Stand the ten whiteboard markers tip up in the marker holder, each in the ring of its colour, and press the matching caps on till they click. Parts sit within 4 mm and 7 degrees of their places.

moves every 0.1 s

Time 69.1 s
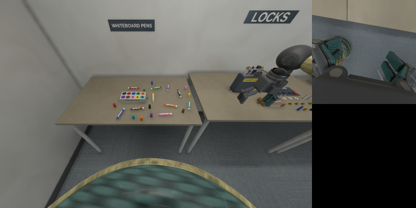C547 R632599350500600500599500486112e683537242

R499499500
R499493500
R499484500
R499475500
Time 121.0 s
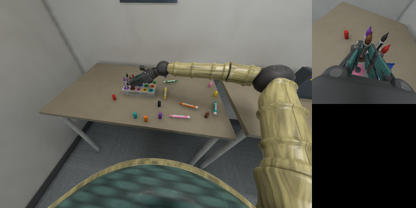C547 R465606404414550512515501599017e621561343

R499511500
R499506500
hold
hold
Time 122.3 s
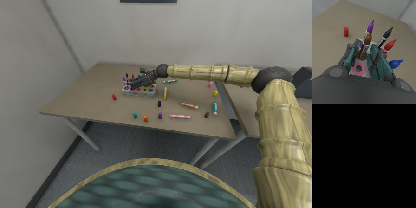C547 R465609404414550512515501599030e621563343

R513490496
R527487488500500494500
R538487477499500487508e521453478
R541489470498499479500e515444477
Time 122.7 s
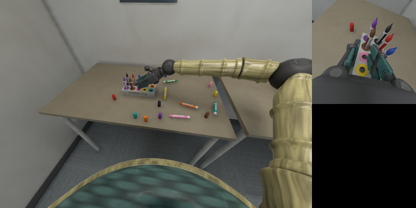C547 R478604397421560512515499599034e628552337

R539495469497499473500e502437479
R537499469497499469500e490431481
R538501466496499466500e481431481
R541501464496499464500e474434482
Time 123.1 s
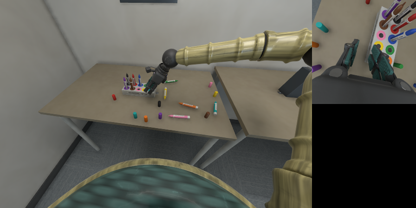C547 R495604383455589508513498599038e626525328

R543502462495499463500e468438483
R542502462495499463500e463445485
R542502462495499463500e458450487
R542503461495499463500e454456490
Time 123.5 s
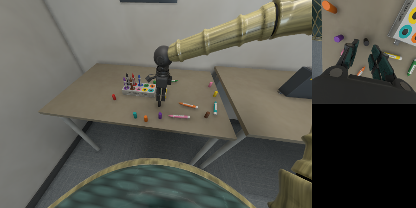C547 R511605369499600503511497599038e613501321

R541503462494499463500e451462493
R541505463495499466500e454470495
R538508465496499474500e468479494
R532510470497499483500e483488496
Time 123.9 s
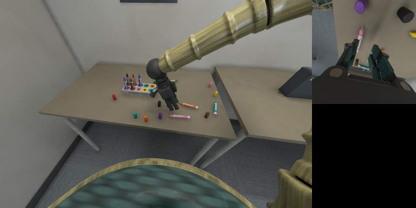C547 R531608351545589497509499600038e597489318

R522512480498500491500
R511510490
R504506496
hold
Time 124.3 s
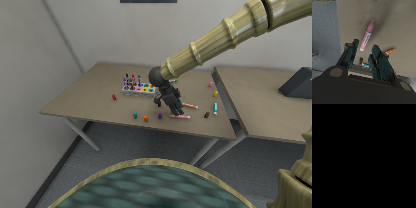C547 R535611347550587496509499600038e596488317

hold
hold
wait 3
R500510500
R500519500
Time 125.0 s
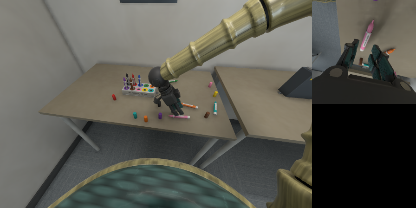C547 R535613348550587496509499600038e595489318

R499523500e494512513
R499522500e495513513
R500517500
R500510500500500500462
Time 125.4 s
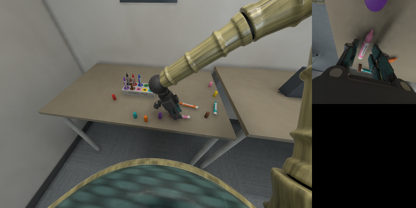C547 R535622348550587496509499600038e593493323

hold
hold
R500500500
R500499500
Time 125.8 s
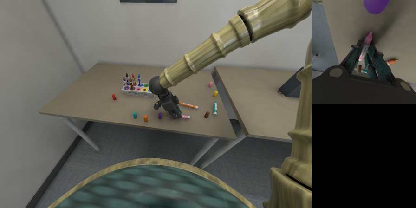C547 R535623348550587496509499600017e592493324

R497491502
R492482505501500501500
R480474512507504503500e496488490
R469471519514508507500e492484488
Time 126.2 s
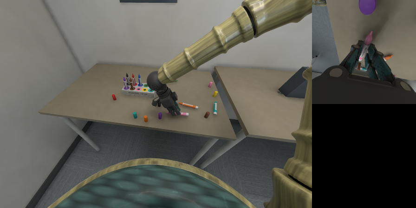C547 R531616350548588499511495599017e592490321

R464473523521512511500e492480483
R464477522526515515500e492478479
R463479522528516519500e493478478
R464480523528516520500e492479479
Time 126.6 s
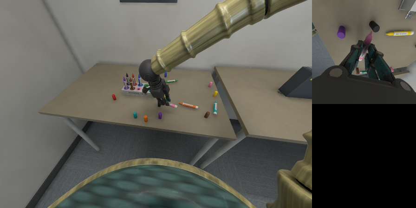C547 R515605360531592522535467588017e588481313

R463481523527517522500e489481481
R463482523525516524500e487483483
R463482523523515525500e487486487
R464484524522514526500e486491493
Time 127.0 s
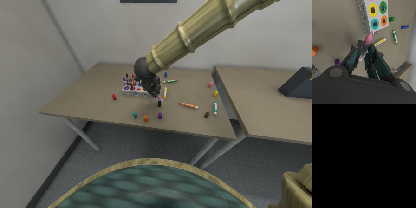C547 R499597370510586551567457560017e582474306

R465487525520513527500e490499501
R465489526519513528500e495509512
R466493529519512530500e502523527
R467497532518510530500e508536541
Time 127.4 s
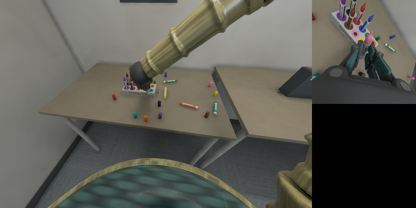C547 R484592381490568573591476534017e579477311

R471505535515507526500e507543545
R476512535511505520500e502545543
R483514528507503512500
R491513519
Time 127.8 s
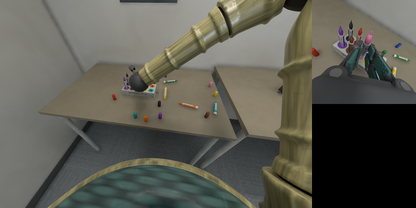C547 R474596395480551584597499524017e580494327

R497508509
R499504503
hold
hold
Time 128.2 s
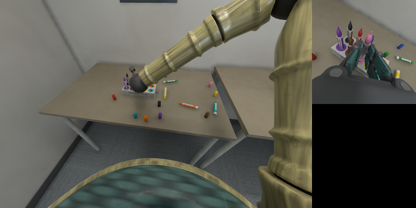C547 R473598398479550584597500524017e579497330

R500500500
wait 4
R500502500500500501500
R500504500500500502500
R500508500
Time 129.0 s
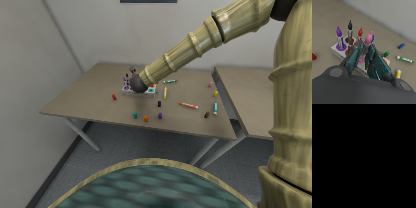C547 R473599398479550584597501524017e579498331

R500512499
R499517499
R499519500
R500517500
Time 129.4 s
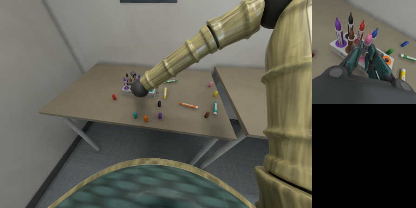C547 R473606398478549584597501524017e578503334

R500512500
R500506500
hold
hold
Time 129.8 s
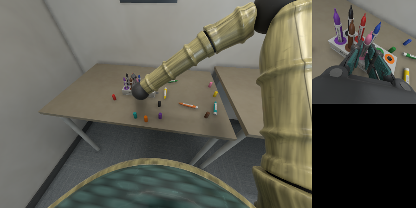C547 R473609398478549584597501524017e578505336

R500500500500500500513
hold
hold
hold
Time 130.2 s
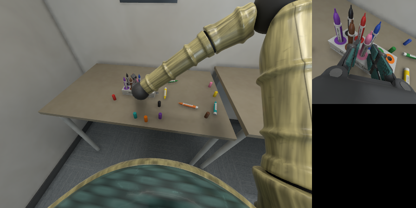C547 R473609398478549584597501524030e578505336

R501496496
R503490490
R509481484498501503500
R517473479493503507500
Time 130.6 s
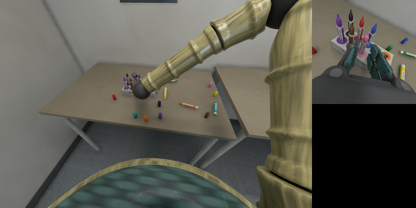C547 R476603393478551583597505523030e582502333

R527472486487505512508
R535479500481508518500
R538488514476511522500
R537497523474513523500
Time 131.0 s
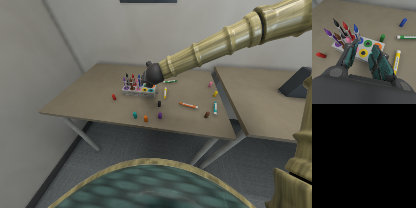C547 R490596394472567569594535504038e605501324

R534502528473515522500
R533505531472516520500
R533507532472517518500e530528502
R532507532472518517500e529538507
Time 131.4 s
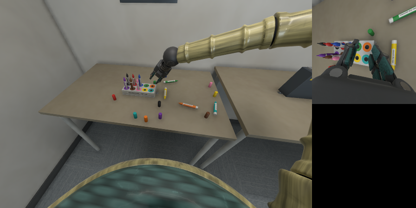C547 R505598407465582546576553464038e621510323

R532508532471519516500e524543511
R531508532471519514500e517543513
R530508531471519512500e509539515
R531508531470519510500e501534516
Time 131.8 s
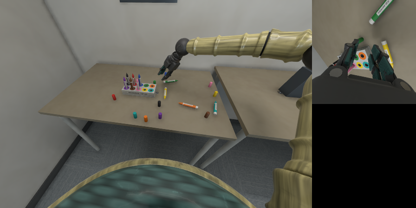C547 R518601421457588519550541424038e629528328

R531508531470520508500e494530518
R531510532470520506500e486526520
R531512532474517504500e483525520
R530514530481512502500e484524518
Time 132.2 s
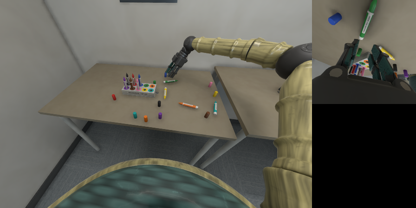C547 R532606435451587494524507403038e624540336

R525515524489507501500
R516514516496503500500
R508510508
R503504502
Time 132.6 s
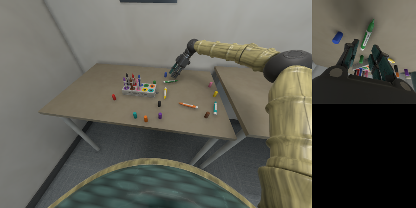C547 R539611441450586490520500402038e621546340

hold
hold
R499500500
hold
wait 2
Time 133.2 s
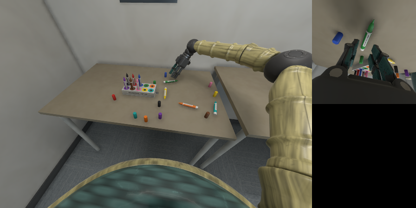C547 R539611441451587491520501402038e621546340

R500509500
R500519499499500499500
R499524499
R499522500e501513502
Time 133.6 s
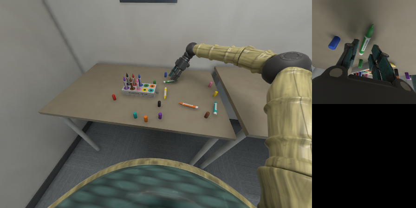C547 R539618441451587490520500402038e620548341

R500516500
R500511500500500500462
R500504500
hold
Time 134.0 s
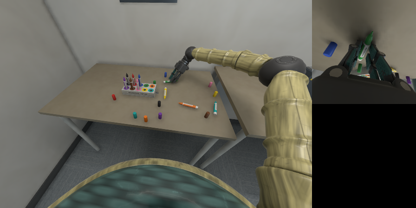C547 R539623441451587490520500402024e620552341

hold
R499498500
R497491499
R494482496502499500500
